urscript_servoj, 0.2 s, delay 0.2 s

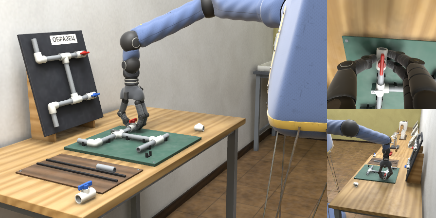R joints 99 47 -117 101 -69 2 -23, 753 -340 30, -1 1 -100, -97 25 1, 23, tips 0 -23 176, 15 22 178, -15 22 178. Torso joints 760. Base. Camera 130 1412 514, 26 -94 -22, -96 -26 -1
servoj([1.7225, 0.8279, -2.0363, 1.7620, -1.2030, 0.0434, -0.3967])
rq_move(217)
set_thumb([0.000, -0.023, 0.176])
set_index([0.015, 0.022, 0.178])
set_middle([-0.015, 0.022, 0.178])
set_torso([0.760])
set_base([0.000, 0.000, 0.0000])

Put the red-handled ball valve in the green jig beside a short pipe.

servoj([1.7172, 0.8204, -2.0302, 1.7658, -1.1976, 0.0353, -0.3850])
rq_move(242)
set_thumb([0.000, -0.010, 0.170])
set_index([0.015, 0.011, 0.174])
set_middle([-0.015, 0.011, 0.174])
set_base([0.000, 0.000, -0.0003])
